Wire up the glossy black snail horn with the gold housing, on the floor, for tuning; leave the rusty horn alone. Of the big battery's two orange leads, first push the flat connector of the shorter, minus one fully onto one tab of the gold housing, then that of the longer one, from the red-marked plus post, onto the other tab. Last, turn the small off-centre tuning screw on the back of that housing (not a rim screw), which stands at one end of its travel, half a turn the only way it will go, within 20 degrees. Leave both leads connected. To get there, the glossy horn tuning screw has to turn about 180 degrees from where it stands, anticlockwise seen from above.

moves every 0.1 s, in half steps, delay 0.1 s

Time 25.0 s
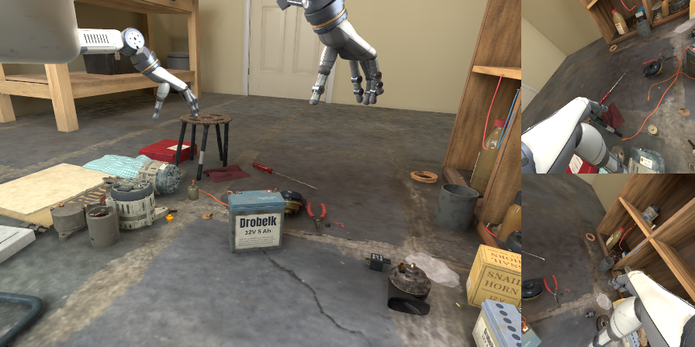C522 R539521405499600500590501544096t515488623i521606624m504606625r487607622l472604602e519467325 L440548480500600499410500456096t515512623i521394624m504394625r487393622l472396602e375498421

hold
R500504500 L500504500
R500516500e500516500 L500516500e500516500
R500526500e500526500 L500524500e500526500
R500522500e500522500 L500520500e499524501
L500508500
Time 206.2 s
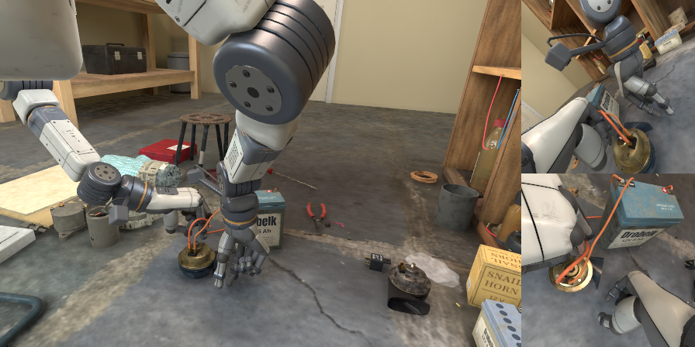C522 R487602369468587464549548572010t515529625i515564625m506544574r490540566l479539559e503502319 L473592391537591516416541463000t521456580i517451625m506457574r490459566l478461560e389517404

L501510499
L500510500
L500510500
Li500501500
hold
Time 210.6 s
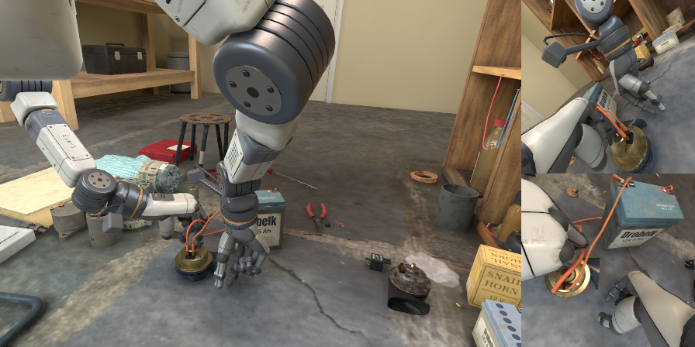C522 R487602369468587464549548572010t515529625i515564625m506544574r490540566l479539559e503502319 L472594389538591516417541463000t521456580i517453624m506457574r490459566l478461560e389517402

L499508501i499498501
L499510499
Li499497501
L497510500
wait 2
L497512500
L497514500
L497516500
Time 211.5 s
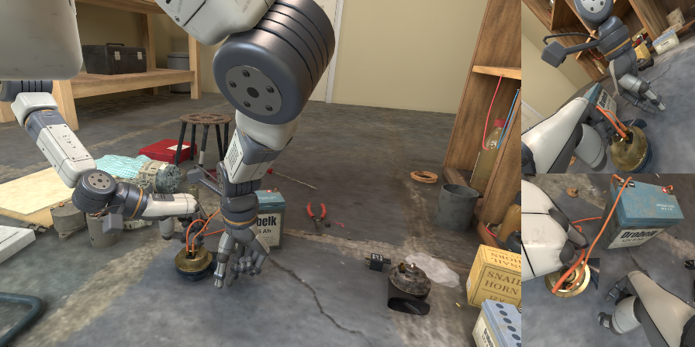C522 R487602369468587464549548572010t515529625i515564625m506544574r490540566l479539559e503502319 L472594389538591517417542463000t521456580i517452625m506457574r490459566l478461560e389517402

hold
L497516500
Li499500500
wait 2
L497518500
L496520501i499500500
L494522500i499500500
L494524500i499500500
Li500501500
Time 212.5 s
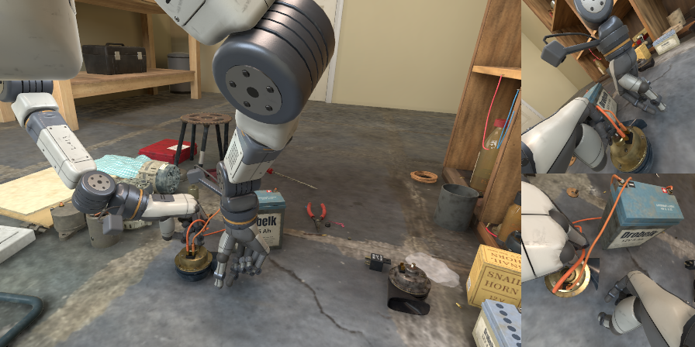C522 R487602369468587464549548572010t515529625i515564625m506544574r490540566l479539559e503502319 L472594389539591517417542463000t521456580i517452625m506457574r490459566l478461560e390517402

L494524500
hold
Li500502499
Li500502499
L500492500i500503499
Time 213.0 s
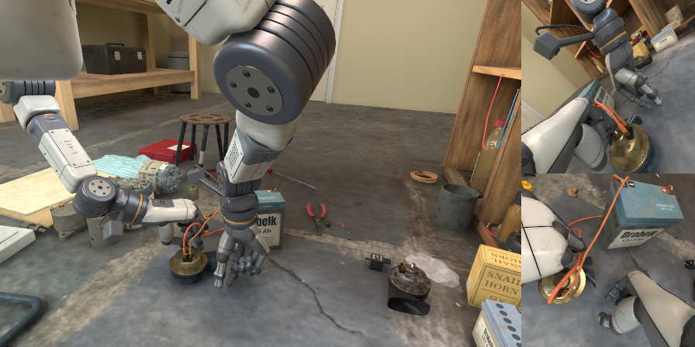C522 R487602369468587464549548572010t515529625i515564625m506544574r490540566l479539559e503502319 L471597389537591516416541463000t521456580i517451625m506457574r490459566l478461560e391518402

L501484501i500499500
L501482501i499500500
L500482500i500499500
L499484499501498499500i500501500
L497486497503496497500i500501500
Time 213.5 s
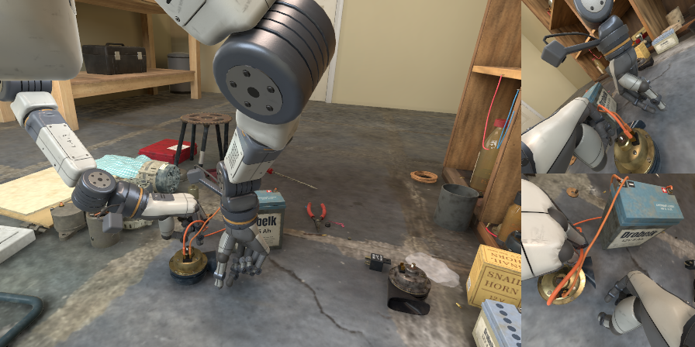C522 R487602369468587464549548572010t515529625i515564625m506544574r490540566l479539559e503502319 L471593389537591516416541463000t521456580i517452624m506457574r490459566l478461560e389517403

L494492494504490490500
L489498491507484485500i500499500
L487502490510482482500i500499500
L489502489510482482500i500499500
L496502493506488489500
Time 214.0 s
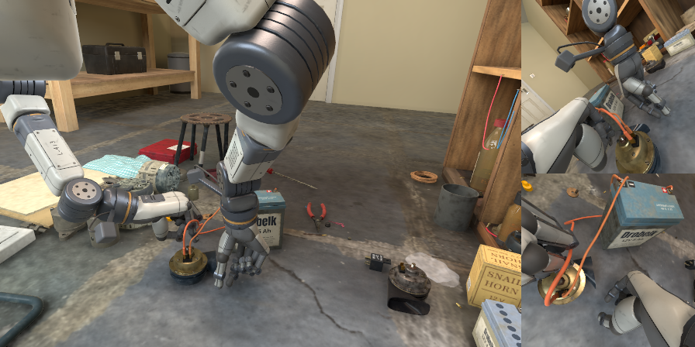C522 R487602369468587464549548572010t515529625i515564625m506544574r490540566l479539559e503502319 L469592387544586526426551457000t521456580i518454624m506457574r490459566l478461560e389518397

Li500498501
L500500500500500500500i500498501
L500500500
hold
hold
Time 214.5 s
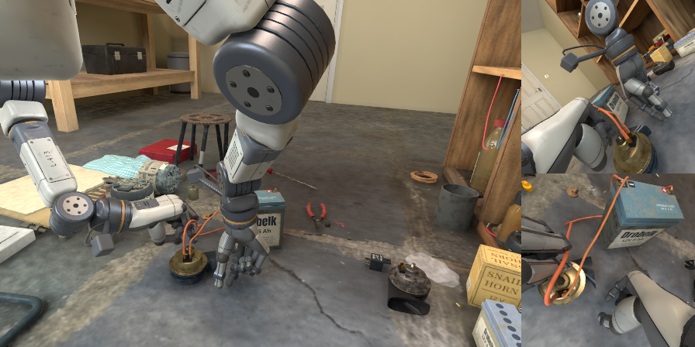C522 R487602369468587464549548572010t515529625i515564625m506544574r490540566l479539559e503502319 L469592387547583530430556455000t521456580i518452624m506457574r490459566l478461560e391519393

L499502499
L497506497
L497508497
L499508499
hold
hold
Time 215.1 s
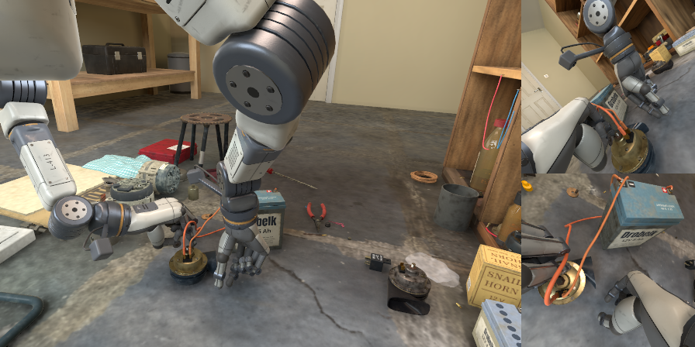C522 R487602369468587464549548572010t515529625i515564625m506544574r490540566l479539559e503502319 L468593386547583530430556455000t521456580i518452625m506457574r490459566l478461560e392519393

L497506500
L497510500
hold
Li499500500
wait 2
L497506500
L497508500i500501500
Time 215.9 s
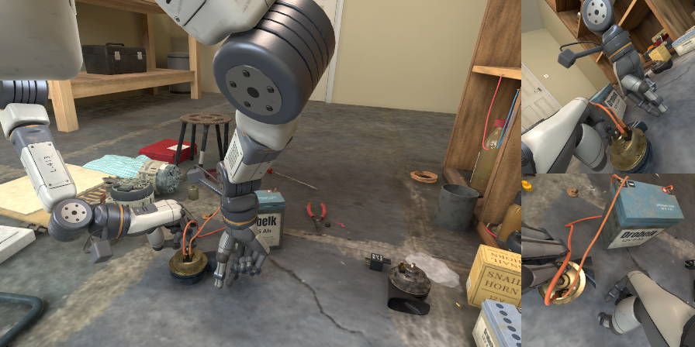C522 R487602369468587464549548572010t515529625i515564625m506544574r490540566l479539559e503502319 L468594386547583531431556455000t521456580i517452625m506457574r490459566l478461560e393519392

L497508500
hold
Li500503499
hold
Li500504499
L497508500
L497510500i501504499
L497512500i501504499
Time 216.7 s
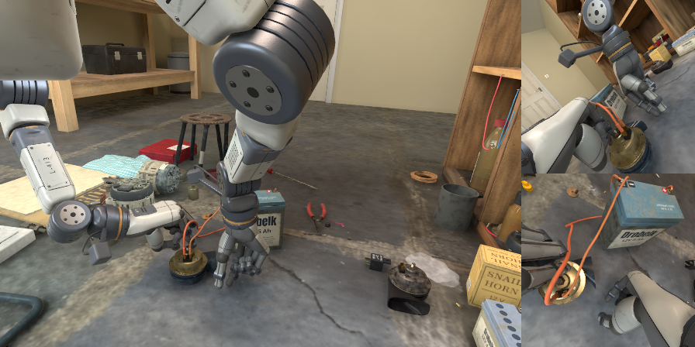C522 R487602369468587464549548572010t515529625i515564625m506544574r490540566l479539559e503502319 L468594386548582531431557455000t521456580i517451625m506457574r490459566l478461560e393520392

hold
Li500505498
Li500506498
hold
Li500504499
L497512500500502503500i501505498
L494512500499512504500
L494512503499522504500
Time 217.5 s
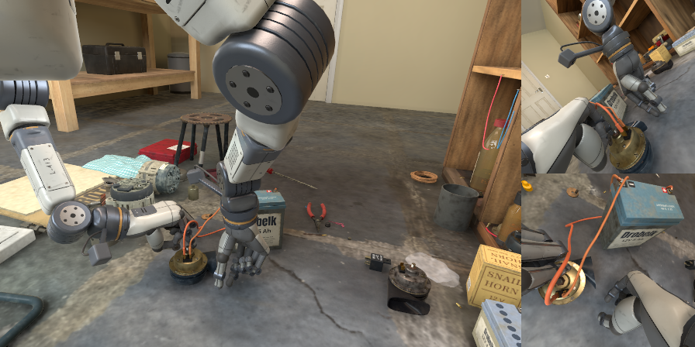C522 R487602369468587464549548572010t515529625i515564625m506544574r490540566l479539559e503502319 L468594386548582531431557455000t521456580i517451625m506457574r490459566l478461560e394520392

L494512503500528503500i500503499
L493512504500528503500
L491514503499528504500
L493516504499530504500i500504498
L493516504500530503500i501505498
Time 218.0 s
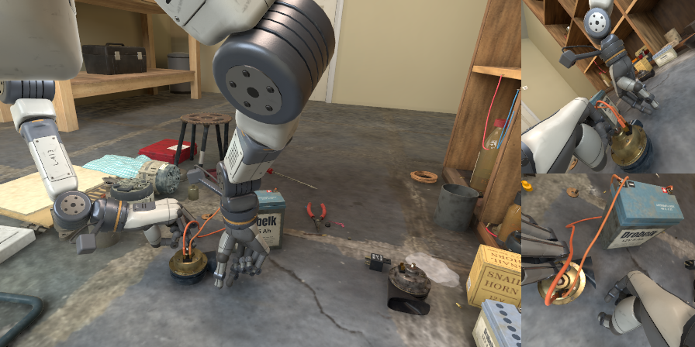C522 R487602369468587464549548572010t515529625i515564625m506544574r490540566l479539559e503502319 L468594386554582519422557473000t521456580i517451625m506457574r490459566l478461560e391518403

L493518504500526503500
L493518501499516504500
hold
hold
L493518501500514506500
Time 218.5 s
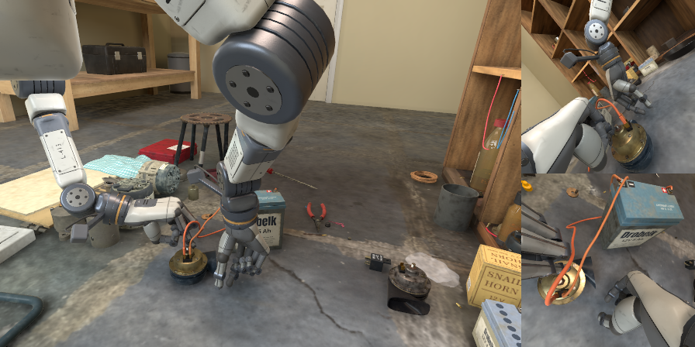C522 R487602369468587464549548572010t515529625i515564625m506544574r490540566l479539559e503502319 L468594386557582509419558486000t521456580i517451625m506457574r490459566l478461560e392517410

L493518504500524506500
L491518506500528506500
L491518506501528504500
L491518506501530504500
L491518506500530506500
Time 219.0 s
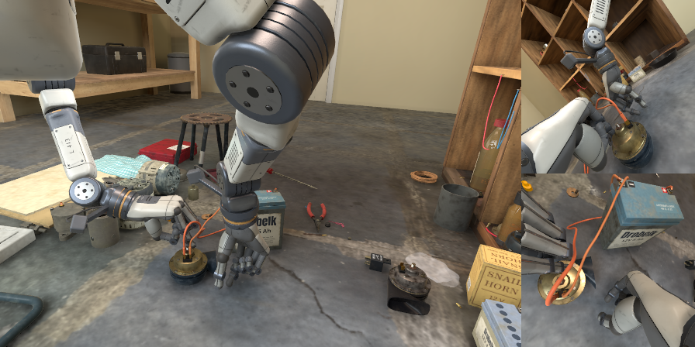C522 R487602369468587464549548572010t515529625i515564625m506544574r490540566l479539559e503502319 L468594386558581498419558502000t521456580i517451625m506457574r490459566l478461560e394515418

L491518506501528507500
L491518506503526506500
L491518506503518506500
hold
Li500504498
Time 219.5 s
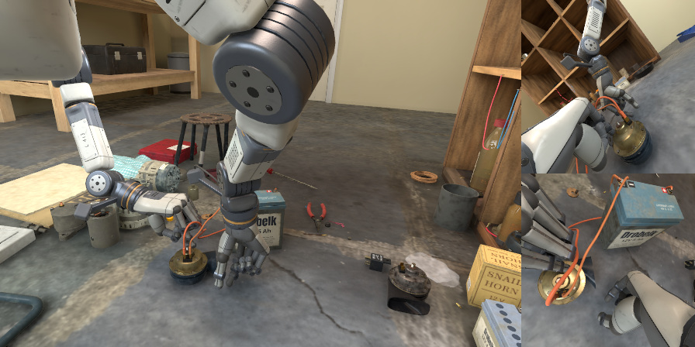C522 R487602369468587464549548572010t515529625i515564625m506544574r490540566l479539559e503502319 L469594387556582486421558521000t521456580i517451625m506457574r490459566l478461560e399512426

hold
hold
L491514503i500503498
L494510503
L497506503
L499502501i500502499
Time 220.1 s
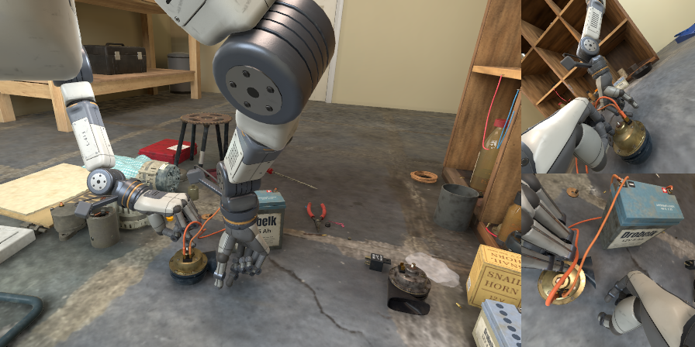C522 R487602369468587464549548572010t515529625i515564625m506544574r490540566l479539559e503502319 L469594387555582485421557521000t521456580i517451625m506457574r490459566l478461560e399512426

L500498500500500503500
L500494500499498501500
L499490499500488500500
L499486499500480500500
L499490499500486500500
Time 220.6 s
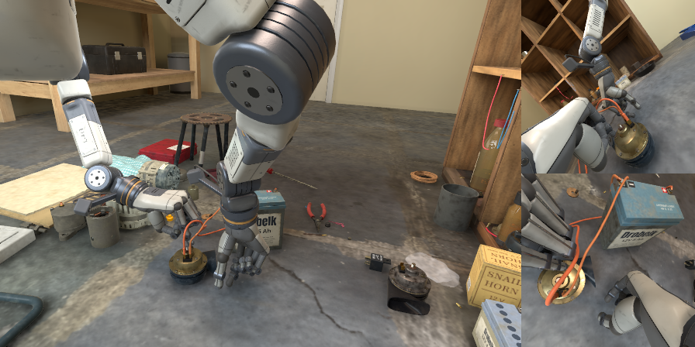C522 R487602369468587464549548572010t515529625i515564625m506544574r490540566l479539559e503502319 L468592387555583489419556516000t521456580i518455624m506457574r490459566l478461560e397511427

L500496500
hold
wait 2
L501500499501484501500
L501500496500470503500
L503502494499466504500
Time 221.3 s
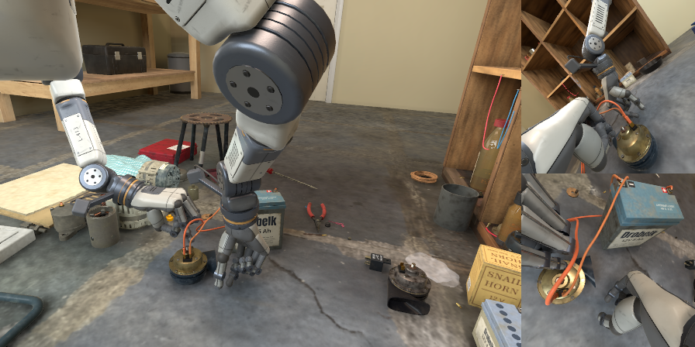C522 R487602369468587464549548572010t515529625i515564625m506544574r490540566l479539559e503502319 L469591387555583494417555509000t521456580i518455624m506457574r490459566l478461560e394512424

L504500496500466503500
L501500496501466504500
L503502497500466506500
L503502497499466504500
L503500497500470503500
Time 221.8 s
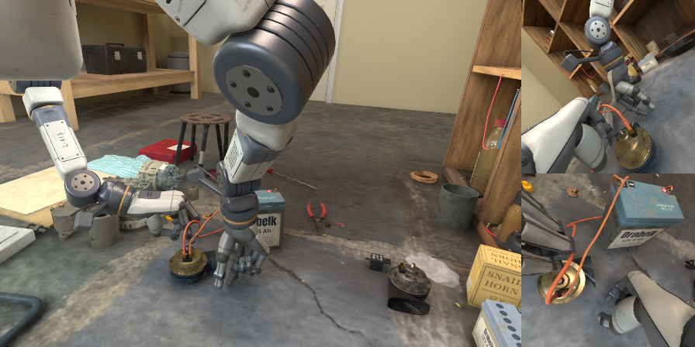C522 R487602369468587464549548572010t515529625i515564625m506544574r490540566l479539559e503502319 L469591387550586511416552481000t521456580i518455624m506457574r490459566l478461560e389515411

L501500499501480501500
hold
hold
L500500500499512501500
L499500501499524501500
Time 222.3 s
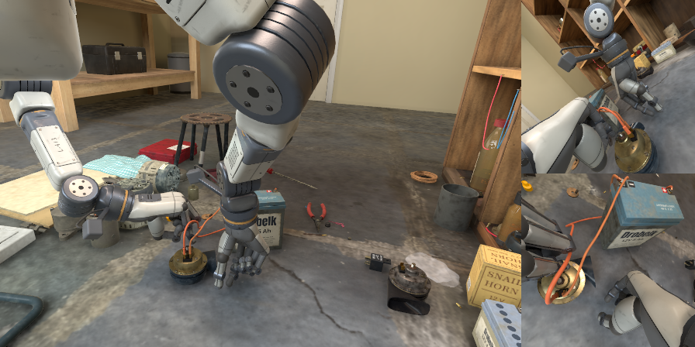C522 R487602369468587464549548572010t515529625i515564625m506544574r490540566l479539559e503502319 L469592387547586518419550469000t521456580i518455624m506457574r490459566l478461560e389517404

L500500503500526500500
L501500501500526500500
L503500503500526500500
L501500504500524500500
L500500503500514500500
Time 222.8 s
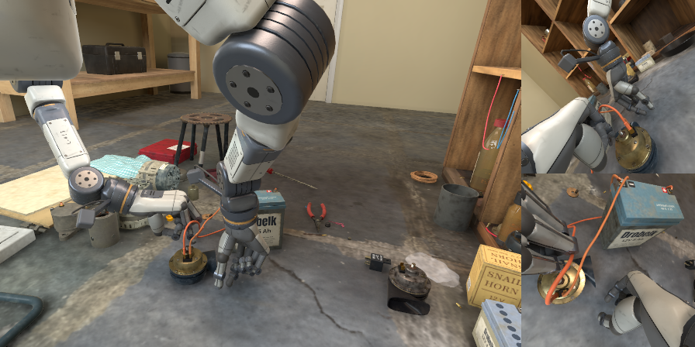C522 R487602369468587464549548572010t515529625i515564625m506544574r490540566l479539559e503502319 L469592387549587507414550488000t521456580i518455624m506457574r490459566l478461560e389514414

hold
hold
hold
L501504499
L500508497
hold
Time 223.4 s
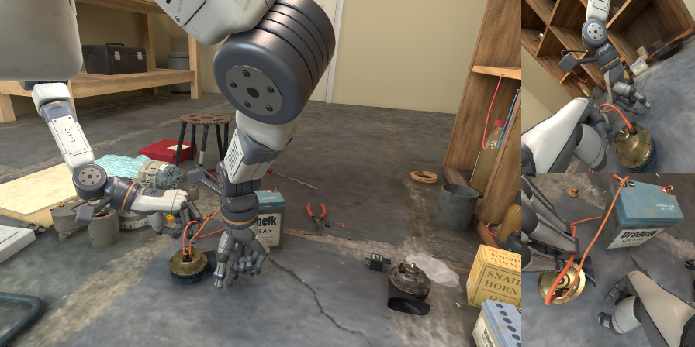C522 R487602369468587464549548572010t515529625i515564625m506544574r490540566l479539559e503502319 L469592387550587504414550494000t521456580i518455624m506457574r490459566l478461560e390514417

hold
hold
L500502500
L499506501
L497506500
L493504498
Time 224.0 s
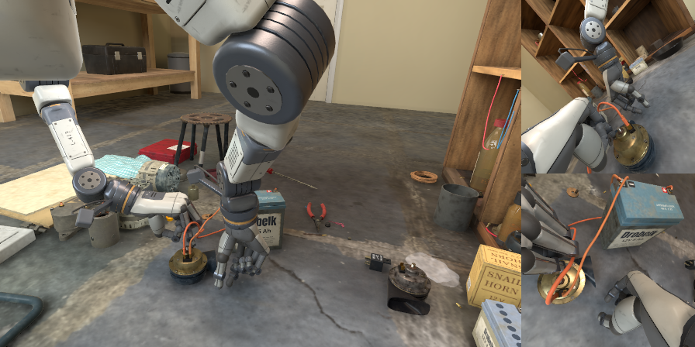C522 R487602369468587464549548572010t515529625i515564625m506544574r490540566l479539559e503502319 L469593387550587504414550494000t521456580i518455624m506457574r490459566l478461560e391514416

L493504498
L493506498
L496510499i500498501
L496512499i500498501
Li500498501
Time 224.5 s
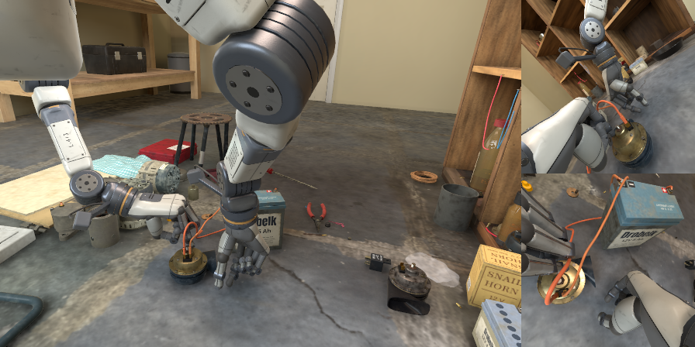C522 R487602369468587464549548572010t515529625i515564625m506544574r490540566l479539559e503502319 L468594386551586504414551493000t521456580i517453624m506457574r490459566l478461560e391514416

hold
hold
L497512500
L496516501
L494518500
L494520500i500502499
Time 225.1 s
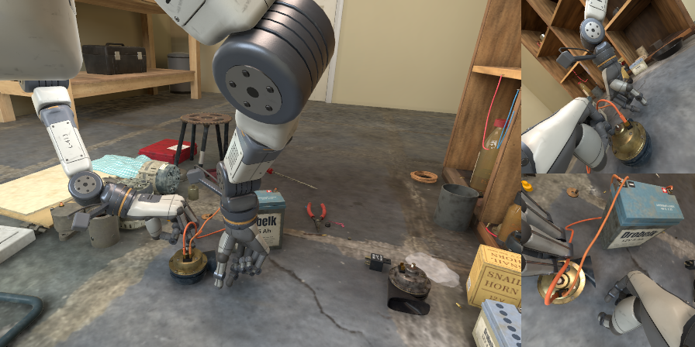C522 R487602369468587464549548572010t515529625i515564625m506544574r490540566l479539559e503502319 L468594386551586504414551493000t521456580i517450625m506457574r490459566l478461560e391514416

Li500503499
hold
hold
L494522500i500504499
L493524501
L493526501i501505498
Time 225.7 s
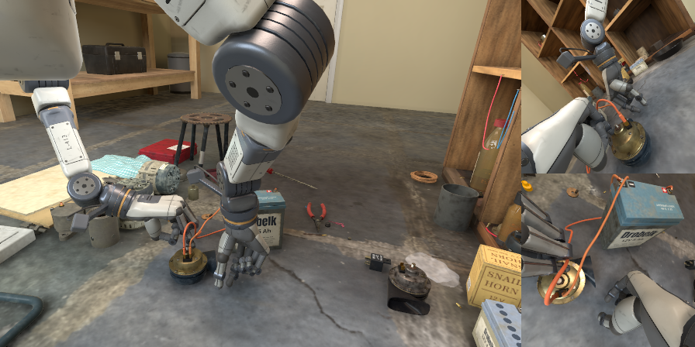C522 R487602369468587464549548572010t515529625i515564625m506544574r490540566l479539559e503502319 L468594386552585504415552493000t521456580i517449625m506457574r490459566l478461560e392515415

L493528501500502506500
Li501506498
hold
Li501508498
hold
hold
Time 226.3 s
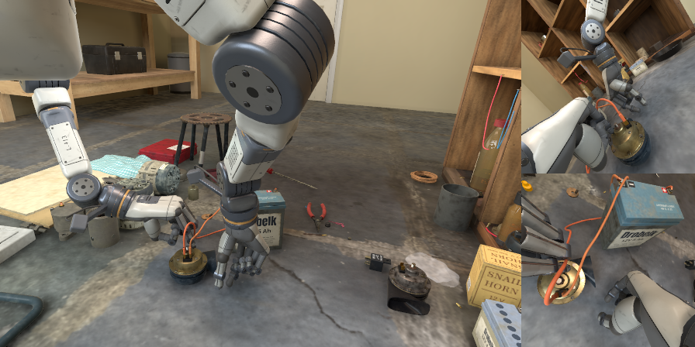C522 R487602369468587464549548572010t515529625i515564625m506544574r490540566l479539559e503502319 L467594386552585503415552494000t521456580i516447626m506457574r490459566l478461560e392515415

L493528501i502510496
L492530500
L489530500i502511496
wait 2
L484532498
hold
L483532500i502510496
L483532500
Li502511496
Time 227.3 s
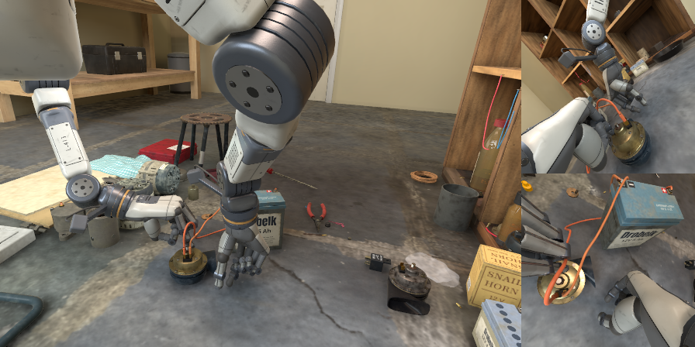C522 R487602369468587464549548572010t515529625i515564625m506544574r490540566l479539559e503502319 L467594386553585504416553493000t521456580i517450625m506457574r490459566l478461560e392515415

hold
Li501512495
L484530498
hold
Li502513495
L486530500i502514494
Li503515494
L484530501i503517493
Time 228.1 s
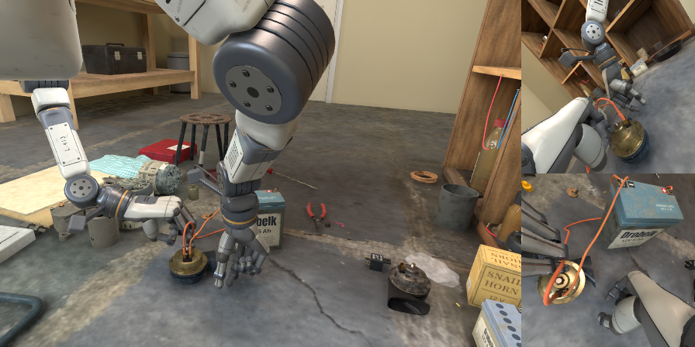C522 R487602369468587464549548572010t515529625i515564625m506544574r490540566l479539559e503502319 L467595386553585503416553494000t521456580i516446626m506457574r490459566l478461560e392515415

Li503519493
L484528501
Li504520492
Li502520492
Li503521492
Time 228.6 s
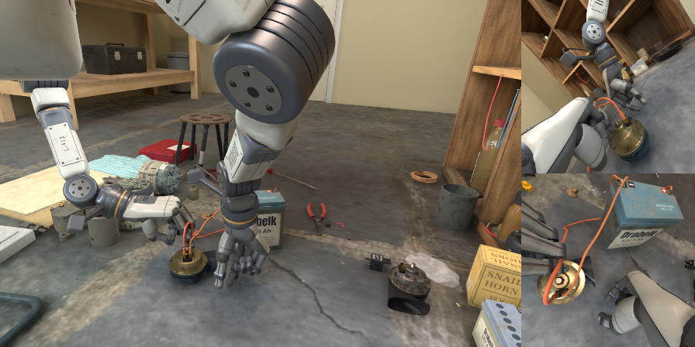C522 R487602369468587464549548572010t515529625i515564625m506544574r490540566l479539559e503502319 L466595386553585503416553493000t521456580i516445626m506457574r490459566l478461560e391515415

Li504521492
L484530501i504522491
Li505523491
L482530501i505524490
Li505524490
L479530501i506525489
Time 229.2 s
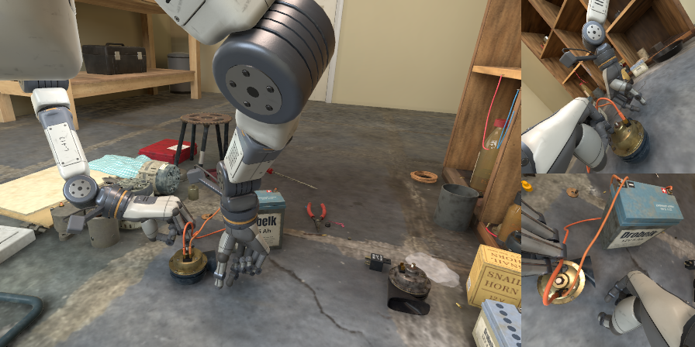C522 R487602369468587464549548572010t515529625i515564625m506544574r490540566l479539559e503502319 L466595386553584503416554493000t521456580i516447626m506457574r490459566l478461560e391515415

Li506526488
hold
Li506526487
L480532500i506527487
L483528500
L486522500i507528486
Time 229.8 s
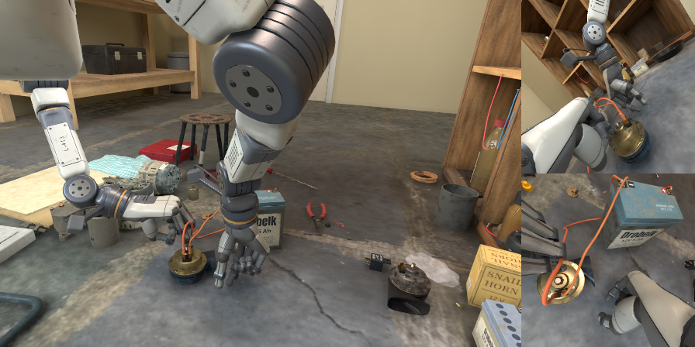C522 R487602369468587464549548572010t515529625i515564625m506544574r490540566l479539559e503502319 L466594386554584504416554493000t521456580i517449625m506457574r490459566l478461560e391515415

L489518500
L490514498i506523487
L493508498i505519489
L497504500i504516491
L504498501i504513492
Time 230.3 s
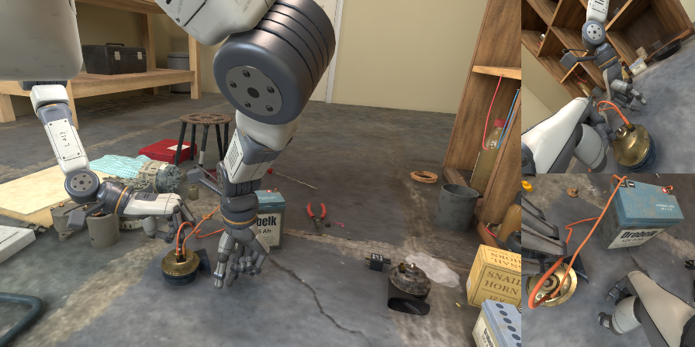C522 R487602369468587464549548572010t515529625i515564625m506544574r490540566l479539559e503502319 L466593386551586503414551494000t520457581i519464620m506457574r490459566l478461560e390514417

L507494502i503511493
L510490502i503509495
L511488503i499494503
L508492503i498488505
L504496501i498491504
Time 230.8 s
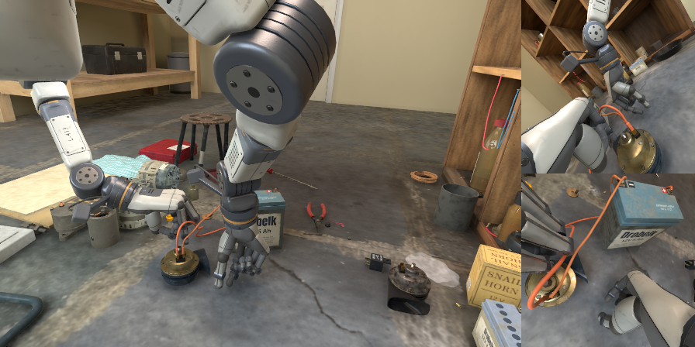C522 R487602369468587464549548572010t515529625i515564625m506544574r490540566l479539559e503502319 L468591387550587503413550494000t520457581i519462621m506457574r490459566l478461560e390513418

Li499495502
Li499498501
Li500498501
L496496501
L489488505
L481480512500500503500
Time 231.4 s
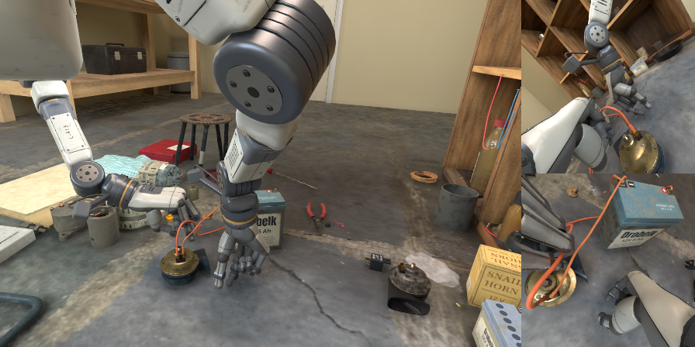C522 R487602369468587464549548572010t515529625i515564625m506544574r490540566l479539559e503502319 L468590387550587503414550494000t521456580i518453624m506457574r490459566l478461560e389513418

L476476515500498508500e466476514
L471476517500496517500
L467474518498496524500
L464472521497496528500
L464472521495496530500
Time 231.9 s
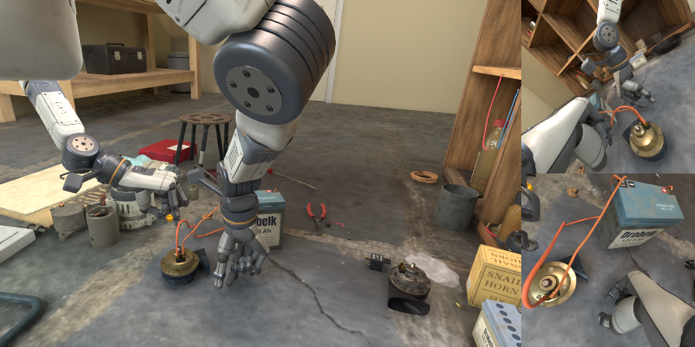C522 R487602369468587464549548572010t515529625i515564625m506544574r490540566l479539559e503502319 L459583392536593503407536491000t521456580i518453624m506457574r490459566l478461560e380505423

L464472521497496531500
L464474521498496530500
L462476521498496530500
L462476521497496531500
L471482517497496525500
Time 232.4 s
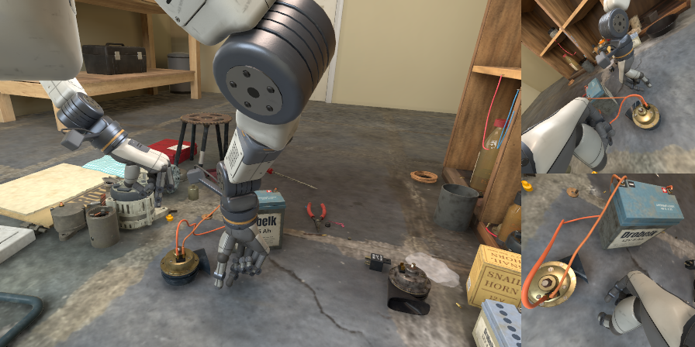C522 R487602369468587464549548572010t515529625i515564625m506544574r490540566l479539559e503502319 L448576398508600501401508487000t521456580i518453624m506457574r490459566l478461560e377494433

L487492507
hold
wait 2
Lt500500502i499497501
Lt500501516i498482504
Lt497518537i497466504
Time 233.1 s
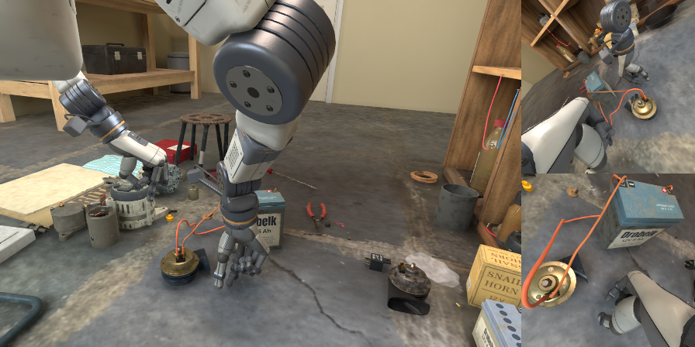C522 R487602369468587464549548572010t515529625i515564625m506544574r490540566l479539559e503502319 L445574399500600500401500486000t521456581i517451625m506457574r490459566l478461560e378491437

Lt495546541i498456501l501500500
Lt496551527i500461496
Li500475496
Lt499518498i500486496
Lt499508498i500491497
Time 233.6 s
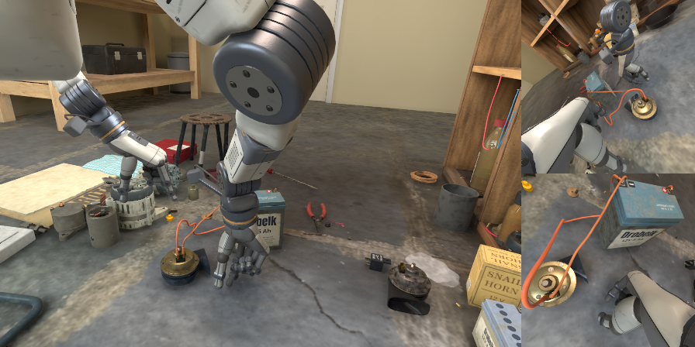C522 R487602369468587464549548572010t515529625i515564625m506544574r490540566l479539559e503502319 L445574399500600500401500486062t516506625i515401626m506457574r490459566l478461560e378491437

hold
Lt500492501i500503500
Li500504500
L499500501i500503500
Lt500495500
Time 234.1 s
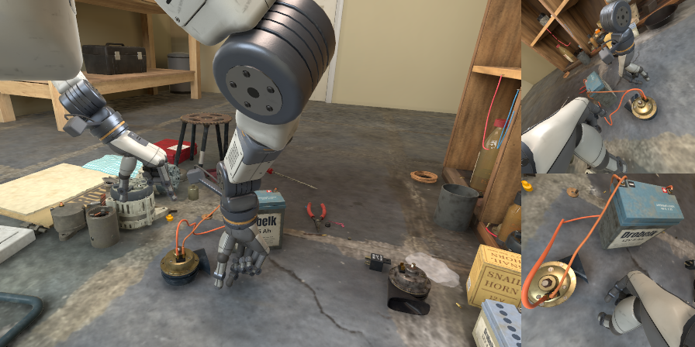C522 R487602369468587464549548572010t515529625i515564625m506544574r490540566l479539559e503502319 L445574399500600500401500486057t516503624i515405627m506457574r490460566l478461560e378491437

L500500500t500496500
Lt500495500i500495498
Lt500495499i500491498
Lt500495496
Lt500495493
Lt500496493
Lt499497494
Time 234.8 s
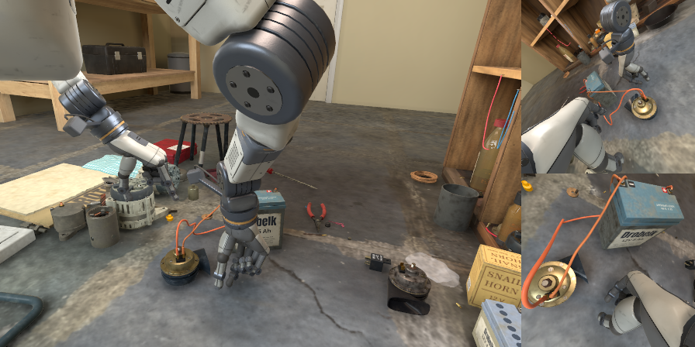C522 R487602369468587464549548572010t515529625i515564625m506544574r490540566l479539559e503502319 L445574399500600500401500486050t516493621i515400625m506457574r490460566l478461560e378491437

Lt500495491
Lt500494491
Lt501493492
Lt501495496
hold
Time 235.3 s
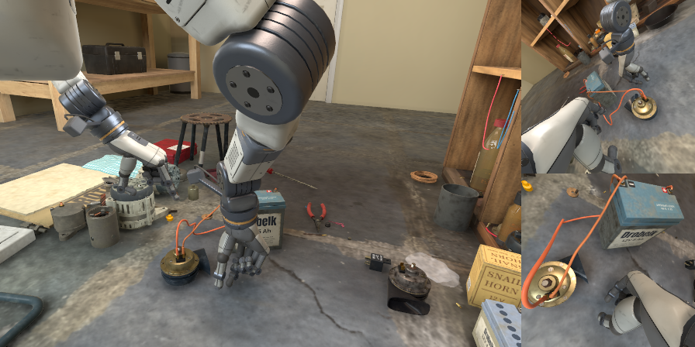C522 R487602369468587464549548572010t515529625i515564625m506544574r490540566l479539559e503502319 L445574399500600500401500486041t516484608i515399625m506457574r490460566l478461560e378491437

Lt501494499
hold
Lt500496500
hold
hold
hold
